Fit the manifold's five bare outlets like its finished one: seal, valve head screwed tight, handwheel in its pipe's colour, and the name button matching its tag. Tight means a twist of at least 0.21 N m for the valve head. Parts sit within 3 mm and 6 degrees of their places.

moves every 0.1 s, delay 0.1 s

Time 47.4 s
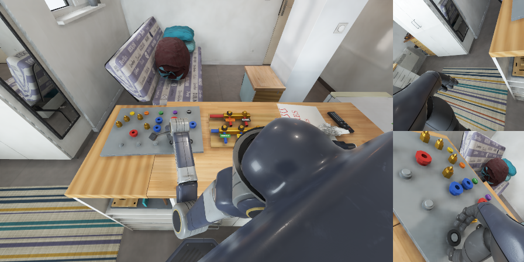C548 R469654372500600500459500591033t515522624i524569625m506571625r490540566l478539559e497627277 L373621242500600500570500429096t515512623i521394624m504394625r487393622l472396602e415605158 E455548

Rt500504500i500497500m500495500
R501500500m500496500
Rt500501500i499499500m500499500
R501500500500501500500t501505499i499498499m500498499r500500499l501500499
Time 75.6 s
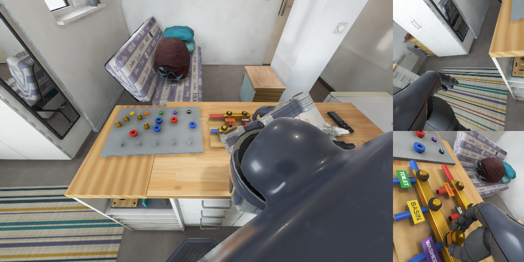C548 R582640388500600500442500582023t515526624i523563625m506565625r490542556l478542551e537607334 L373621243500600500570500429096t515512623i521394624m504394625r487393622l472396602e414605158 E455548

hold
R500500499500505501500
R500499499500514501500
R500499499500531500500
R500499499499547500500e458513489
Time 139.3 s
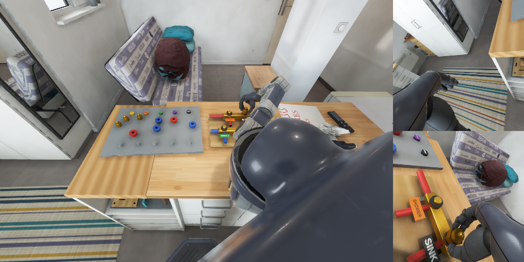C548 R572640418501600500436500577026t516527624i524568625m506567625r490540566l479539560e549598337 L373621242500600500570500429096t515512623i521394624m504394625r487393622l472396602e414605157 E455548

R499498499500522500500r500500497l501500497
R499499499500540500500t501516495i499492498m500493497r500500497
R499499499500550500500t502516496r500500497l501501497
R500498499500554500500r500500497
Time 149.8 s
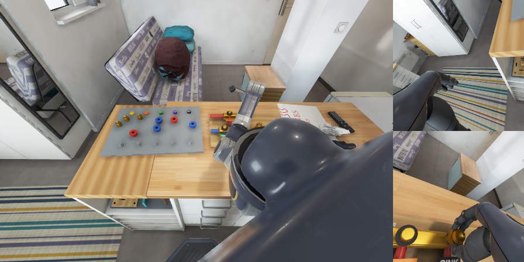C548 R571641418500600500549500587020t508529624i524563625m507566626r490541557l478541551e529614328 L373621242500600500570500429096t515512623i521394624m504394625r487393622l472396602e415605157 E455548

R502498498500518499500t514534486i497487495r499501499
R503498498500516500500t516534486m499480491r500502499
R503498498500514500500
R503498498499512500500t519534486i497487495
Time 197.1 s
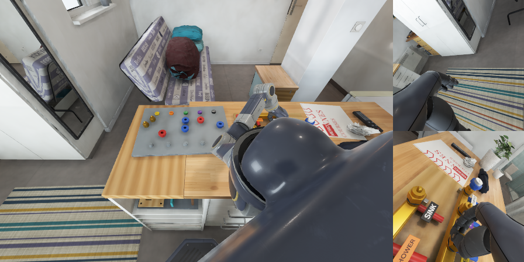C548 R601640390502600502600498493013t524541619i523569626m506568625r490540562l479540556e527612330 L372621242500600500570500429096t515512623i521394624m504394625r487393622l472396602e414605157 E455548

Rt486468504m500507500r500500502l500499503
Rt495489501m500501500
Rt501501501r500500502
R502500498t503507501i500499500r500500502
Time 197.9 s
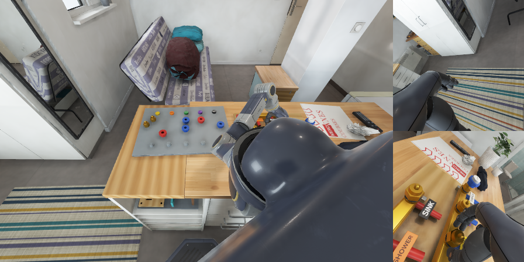C548 R601639388501600500600499491039t515519624i523574626m506573625r490540566l478539559e528612330 L373621242500600500570500429096t515512623i521394624m504394625r487393622l472396602e414605157 E455548

R497470500500499500500
R489463501500496501500
R478460503500492501500
R468465505500487500500t500499500i500502500m500502500
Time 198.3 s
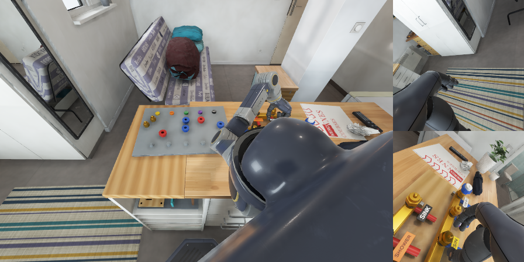C548 R595624389500600500600500497038t515520624i523573625m506573625r490540566l478539559e526608334 L373621242500600500570500429096t515512623i521394624m504394625r487393622l472396602e414605157 E455548

R459476506500484500500
R454487506500483500500
R453495506500482500500
R453501507500482500500
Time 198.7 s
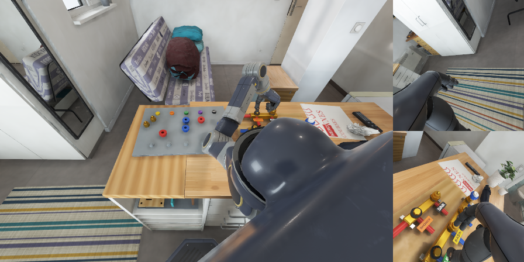C548 R576617392501600500597499523041t515519624i523575625m506575625r490540566l478539559e518611330 L373621242500600500570500429096t515512623i521394624m504394625r487393622l472396602e414605157 E455548

R453504507500482501500
R454506507500482501500
R454507507500482500500
R453507507500482500500
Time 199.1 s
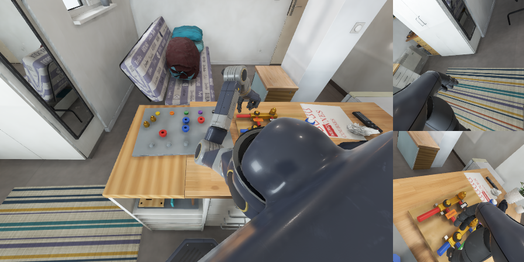C548 R555619396501600500587499549041t515519624i523575625m506575625r490540566l478539559e511615323 L373621242500600500570500429096t515512623i521394624m504394625r487393622l472396602e414605157 E455548

R453507507500482501500
R453507508500482501500
R453506508500482500500
R454507507500482500500
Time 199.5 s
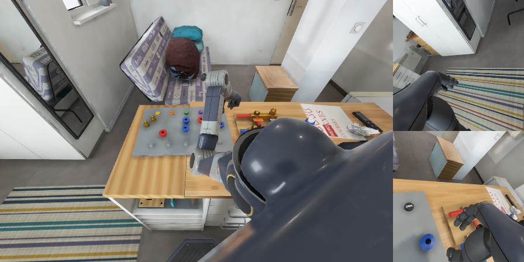C548 R533622399501600500570499571041t515519624i523575625m506575625r490540566l478539559e507618318 L373621242500600500570500429096t515512623i521394624m504394625r487393622l472396602e415605157 E455548

R454507507500482501500
R453507507500482501500
R453507507500482500500
R454507507500482500500
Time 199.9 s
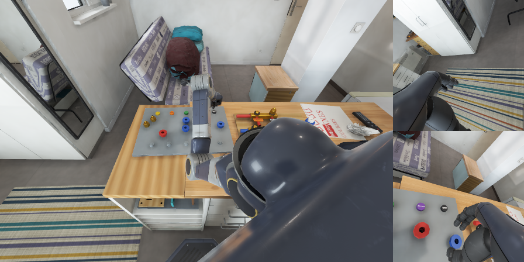C548 R512626403501600500547500588041t515519624i523575625m506575625r490540566l478539559e503619315 L373621242500600500570500429096t515512623i521394624m504394625r487393622l472396602e415605157 E455548

R454507508500482501500
R453507508500482501500
R453507507500482500500
R454507507500482500500
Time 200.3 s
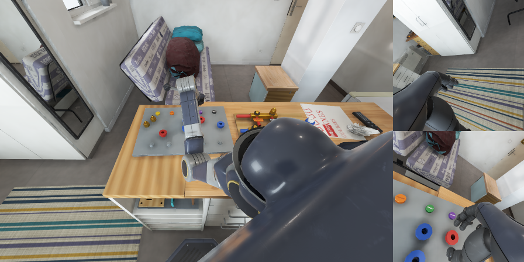C548 R491629407501600500521500598041t515519624i523575625m506575625r490540566l478539559e500617315 L373621242500600500570500429096t515512623i521394624m504394625r487393622l472396602e415605157 E455548

R454507507501482501500
R454506508501482501500
R454507507500482500500
R454507507500482501500
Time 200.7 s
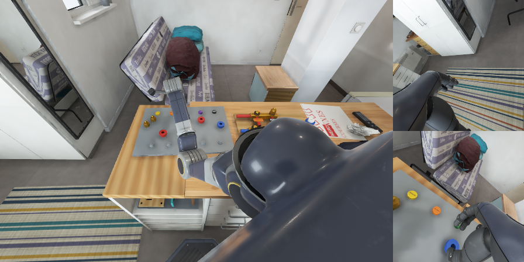C548 R470633410501600500493500600041t515519624i523575625m506575625r490540566l478539559e496613317 L373621242500600500570500429096t515512623i521394624m504394625r487393622l472396602e415605157 E455548

R453507508500482501500
R453507508501483501500
R455508507501486501500
R459509506500490500500
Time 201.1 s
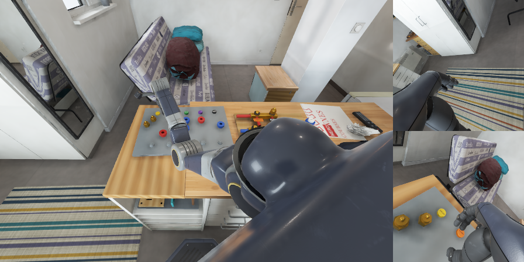C548 R449637414501600500468500595041t515519624i523575625m506575625r490540566l478539559e492606322 L373621242500600500570500429096t515512623i521394624m504394625r487393622l472396602e415605157 E455548

R466509506501494500500
R475509505501498501500
R484509503
R492507501
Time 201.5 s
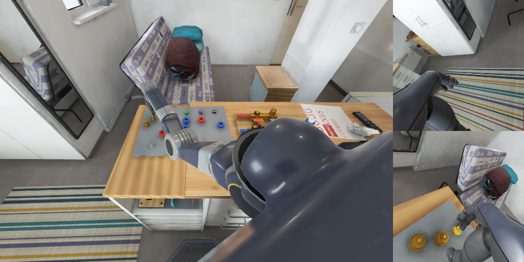C548 R436641416501600500463500593041t515519624i523575625m506575625r490540566l478539559e488598326 L373621242500600500570500429096t515512623i521394624m504394625r487393622l472396602e415605157 E455548

hold
hold
hold
hold
hold
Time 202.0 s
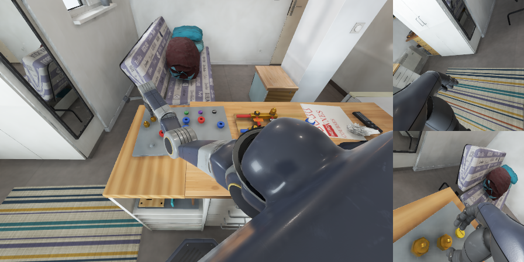C548 R435642416500600500464500593041t515519624i523575625m506575625r490540566l478539559e488598326 L373621242500600500570500429096t515512623i521394624m504394625r487393622l472396602e415605157 E455548

hold
R502500500
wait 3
R502505499
R502512498
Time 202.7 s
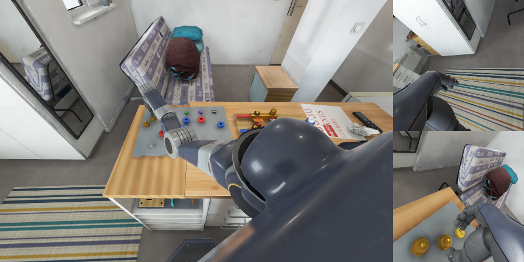C548 R435642416500600500464500593041t515519624i523575625m506575625r490540566l478539559e488598326 L373621242500600500570500429096t515512623i521394624m504394625r487393622l472396602e415605157 E455548

R502517498500499500500
R502518499
R502516499
R502513499t500504500i500497500m500496500
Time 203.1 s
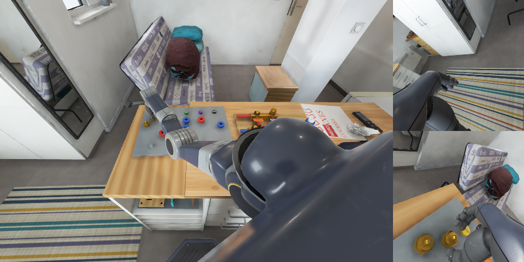C548 R436650416501600500463500593041t515519624i523575625m506575625r490540566l478539559e489599326 L373621242500600500570500429096t515512623i521394624m504394625r487393622l472396602e415605157 E455548

R501509499t500511500i500489500m500489500
R501506499t501504500i500499500m500499500
Rt500501500i500499500m500498500
R501500499500499501500t500499500i500498500m500498500
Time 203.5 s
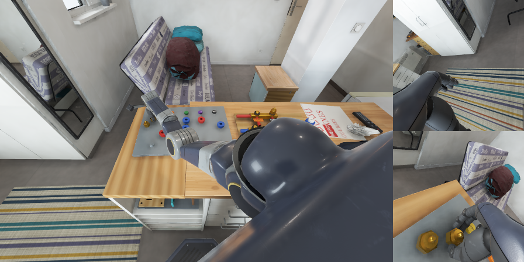C548 R436654416500600500463500593030t515525624i523570625m506570625r490540566l478539559e490599326 L373621242500600500570500429096t515512623i521394624m504394625r487393622l472396602e415605157 E455548

Rt500506499i500494500m500494499r500500499l501500499
R502499499500501500500t501513497i500492499m500493498r500500497l501500497
Rt500501500i500496500m500497500r500500501l501500500
R501499499t500504499i500497499r500500501
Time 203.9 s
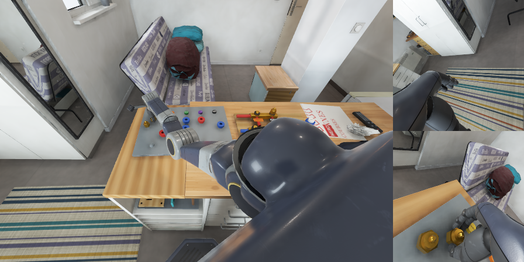C548 R436654416500600500463500593024t515527624i524567625m506566625r490540564l479539558e490599326 L373621242500600500570500429096t515512623i521394624m504394625r487393622l472396602e415605157 E455548

Rt501510497i499494498m500495498r500501499l500501499
R501499499t502517496i499493498m500493497r500500497l500500497
R501498499r500500497
R501492499t501516496i499492498r500500497l501500498
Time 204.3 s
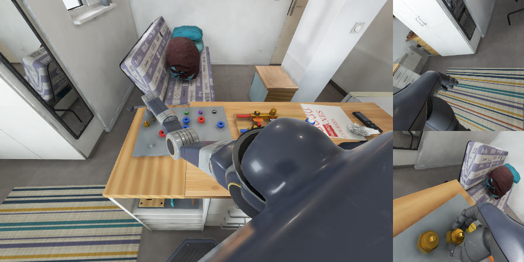C548 R436654416500600500463500593023t515528624i524566625m506565625r490540563l479539557e490599326 L373621242500600500570500429096t515512623i521394624m504394625r487393622l472396602e415605157 E455548

R502485499m500493498r500500497l501501498
R503474499l501501498
R506464499r500500497l500500498
R514457499
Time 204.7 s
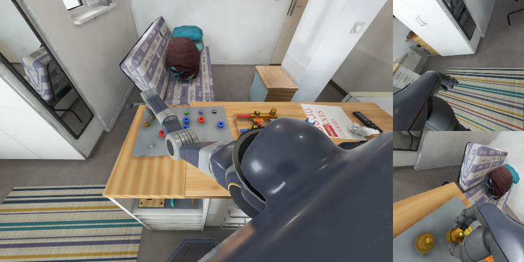C548 R436646416500600500463500593023t515528624i524566625m506566625r490540560l479540554e489599325 L373621242500600500570500429096t515512623i521394624m504394625r487393622l472396602e415605157 E455548

R523455500r500501497l500500498e499499500
R534460500
R542467500
R549477501499499500500m499492497r499501499l500501499
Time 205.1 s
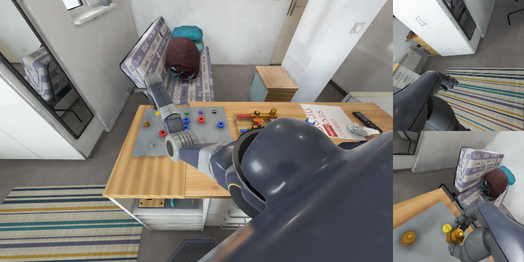C548 R448628416500600501463499593023t515528624i524566625m507565625r491541557l479540552e491602325 L373621242500600500570500429096t515512623i521394624m504394625r487393622l472396602e415605157 E455548

R552485501
R554492501
R555497500r500502499l500501499
R554499500
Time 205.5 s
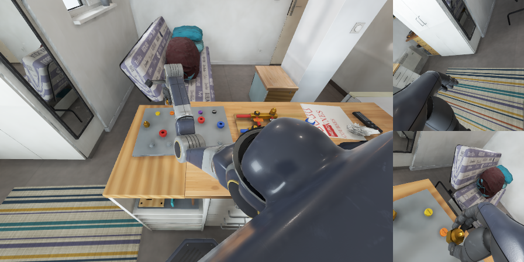C548 R470622416500600500462500593023t516528624i524566625m506565625r490542556l479541551e498607326 L373621242500600500570500429096t515512623i521394624m504394625r487393622l472396602e415605157 E455548

R554500500
R554500501
R554499501
R554499500500499500500
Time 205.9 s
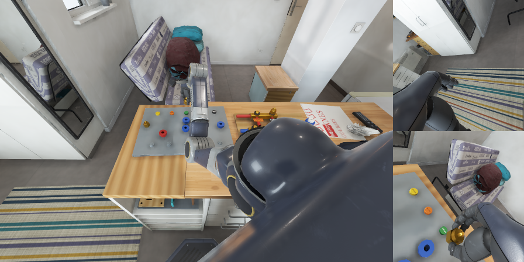C548 R494622417500600500462500593023t516528624i524566625m506565625r490543556l478542550e506610327 L373621242500600500570500429096t515512623i521394624m504394625r487393622l472396602e415605157 E455548

R554500500
R554500500
R553499500
R553499500
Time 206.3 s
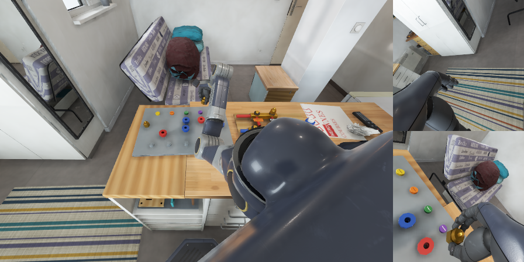C548 R517622417500600500461500592023t516528624i524566625m506565625r490543556l478542550e515610330 L373621242500600500570500429096t515512623i521394624m504394625r487393622l472396602e415605157 E455548

R554500500
R554500500
R553499500
R553499500500499499500
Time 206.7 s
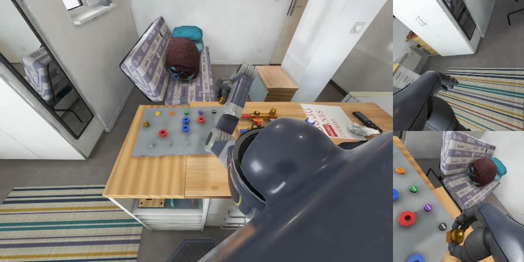C548 R541623417500600500461500592023t516528624i524566625m506565625r490543556l478542550e526607335 L373621242500600500570500429096t515512623i521394624m504394625r487393622l472396602e415605157 E455548

R553499500
R553499500500500500500
R553500499
R551501499
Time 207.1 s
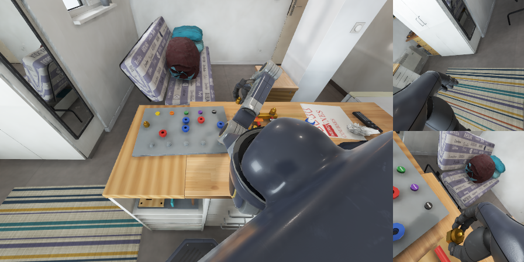C548 R565623418500600500460500592023t516528624i524566625m506565625r490543556l478542550e540600338 L373621242500600500570500429096t515512623i521394624m504394625r487393622l472396602e414605157 E455548

R548501500
R541502500
R533504499
R524506499
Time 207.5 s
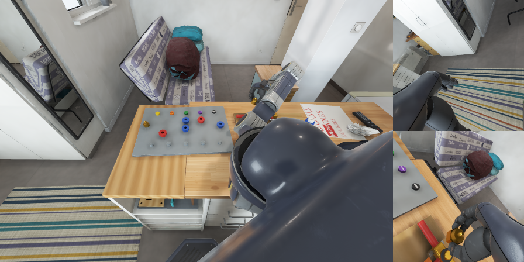C548 R584624418500600500460500592023t516528624i524566625m506565625r490543556l478542550e552593339 L373621242500600500570500429096t515512623i521394624m504394625r487393622l472396602e414605157 E455548

R515506499
R507503498
hold
hold
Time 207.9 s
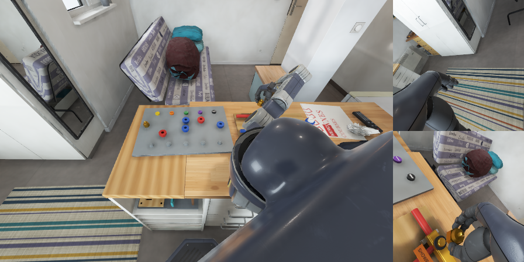C548 R590627418500600500460500592023t516528624i524566625m506565625r490543556l478542550e555591339 L373621242500600500570500429096t515512623i521394624m504394625r487393622l472396602e414605157 E455548

hold
Rt500515496i498491498m501492497
hold
R499498498
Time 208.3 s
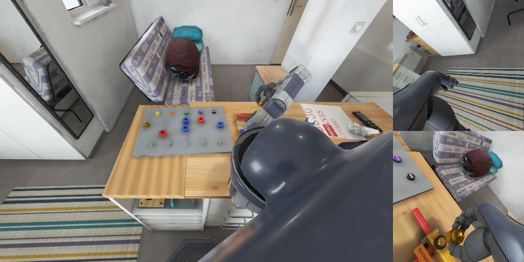C548 R590627418500600500460500592023t515528624i524566625m507565625r490543556l478542550e555592339 L373621242500600500570500429096t515512623i521394624m504394625r487393622l472396602e414605157 E455548

hold
hold
hold
R500507498
R500515498
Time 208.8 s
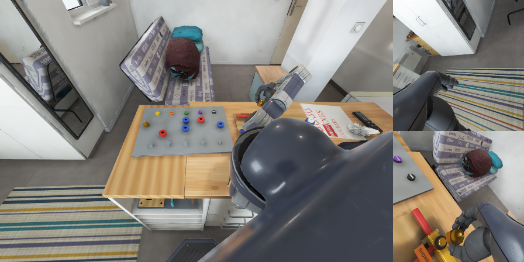C548 R590627418500600500461500592023t515528624i524566625m507565625r490543556l478542550e555592339 L373621242500600500570500429096t515512623i521394624m504394625r487393622l472396602e414605157 E455548

R500518498
R500517498
R500514498
R500510498
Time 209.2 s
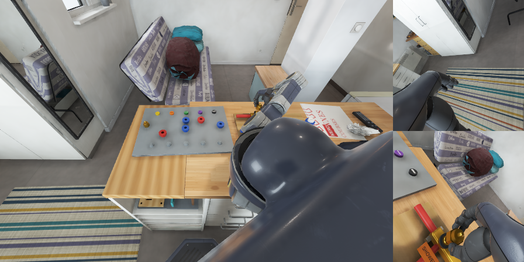C548 R589635417500600500460500592023t515528624i524566625m507565625r490543556l478542550e554595337 L373621242500600500570500429096t515512623i521394624m504394625r487393622l472396602e414605157 E455548

R500507498
R500505499
R500504499
R500503499
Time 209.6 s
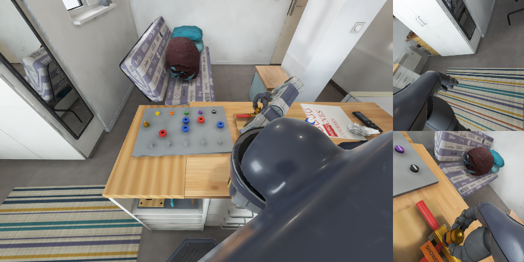C548 R590639417500600500461500592023t515528624i524566625m507565625r490543556l478542550e554596337 L373621242500600500570500429096t515512623i521394624m504394625r487393622l472396602e414605157 E455548

R500502498
R500501498500499500500
hold
hold
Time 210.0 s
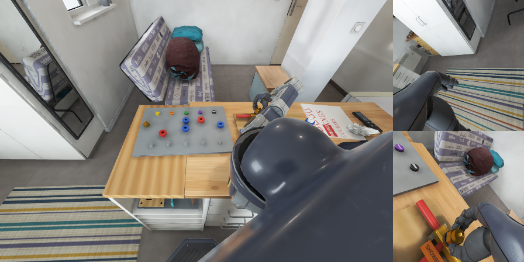C548 R590639418500600500460500592023t515528624i524565625m507565625r490543556l478542550e555596337 L373621242500600500570500429096t515512623i521394624m504394625r487393622l472396602e414605158 E455548

R499500498500506500500
R499499498500515500500e483514499
R500499498500531500500
R500499498500546500500t503515496m499492497
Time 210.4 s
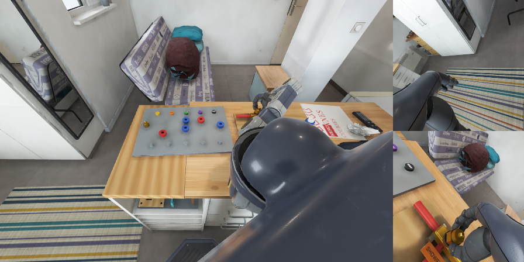C548 R589639417500600500476500597023t514528624i524565625m507565625r490543556l478542550e547602335 L373621242500600500570500429096t515512623i521394624m504394625r487393622l472396602e414605157 E455548

R499499498500552500500
R499499498500553500500
R500499498500552500500
R500499498499550500500
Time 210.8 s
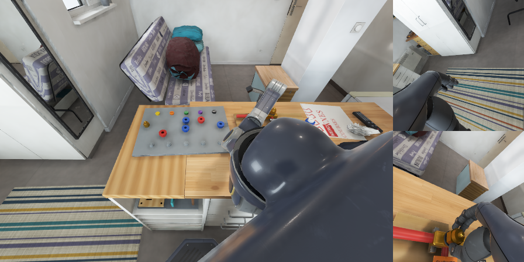C548 R590639417499600500551500586023t514528624i524566626m506566625r490543556l478542550e534609333 L373621242500600500570500429096t515512623i521394624m504394625r487393622l472396602e414605157 E455548

R499499498499550500500e484484514
R499499498499550499500
R499499498499542499500
R499499498500527499500
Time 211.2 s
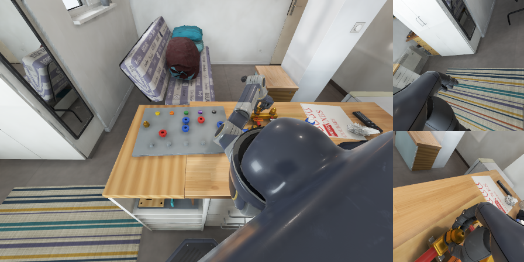C548 R589639417499600500596500529023t515528624i524566626m506566625r490543556l478542550e531600339 L373621242500600500570500429096t515512623i521394624m504394625r487393622l472396602e414605157 E455548

Rt501508499i499495499m500496499
R500499498499497500500t500501500i500500501m500499500
R500499498499480500500t500499500i500502500m500502500e500516489
R501500498500461501500t500497500i500503500m500503500e510532477
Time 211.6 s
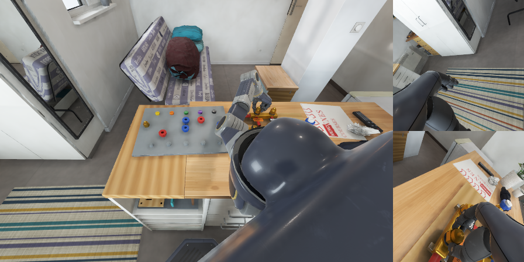C548 R589639417500600500598500520025t516527625i524567626m506566625r490543556l478542550e532601339 L373621242500600500570500429096t515512623i521394624m504394625r487393622l472396602e414605157 E455548

R500499499500449501500t499496500i500503499m500504500e522533472
R499499500500446500500t499495500i500504500m500504500r500499502l500499501e526523477
R500499500501447500500m500503500r500496504l501498505
R501499500501448501500t500498500i500501500r500499505l500499504
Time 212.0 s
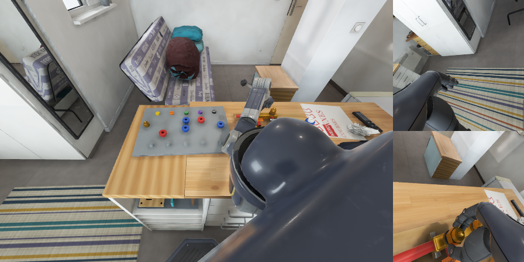C548 R589640417500600499558501581033t515523624i524571626m506571625r490543557l478541551e541611330 L373621242500600500570500429096t515512623i521394624m504394625r487393622l472396602e414605158 E455548

R501498500501447501500t500503500i500496499m500498500r500498509l501499508
R501498499501446501500t500507499i500495499m500497499r500500506l500499505
R501498499501452501500t500502500i500497500m500498500r500499505
R501498499501468501500t500502500m500499500r500500501l500500501
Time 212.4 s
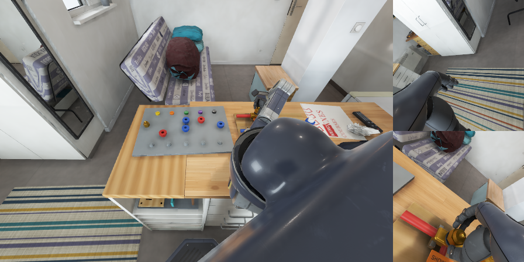C548 R589640417500600499482501598028t515526624i524568625m506569625r490540565l479539559e555602333 L373621242500600500570500429096t515512623i521394624m504394625r487393622l472396602e414605157 E455548

R501498499501485500500t501507498i499497499m500497499r500500499l501500499
R500498498500501500500t501515496i499493498m500493498r500500497l501500497
R499498499500517500500t501517496i499492498m500492498r500500497
R499498500500536500500t501515496r500500497l501500497
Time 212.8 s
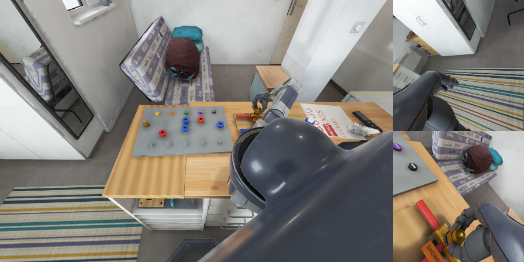C548 R589640417500600500468501595024t515528624i523566625m506568625r490540564l479539557e554602333 L373621242500600500570500429096t515512623i521394624m504394625r487393622l472396602e414605157 E455548

R500498499500549500500r500500497l501501498
R500498499501553500500r500500497l501501498
R500498499501553500500t503515496m500492497r500500497l500500498
R500498499500553500500t503514496r500500497l500500498
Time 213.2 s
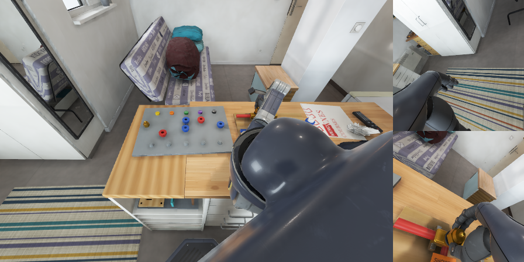C548 R589640417499600500538500592023t514529624i524566625m506567625r490540561l480540554e542611329 L373621242500600500570500429096t515512623i521394624m504394625r487393622l472396602e414605157 E455548

R500498499500553500500
R500498499500553499500t503513496m499493497r500501498l500501498
R500498498499551499500
R501498498499537499500t503512497
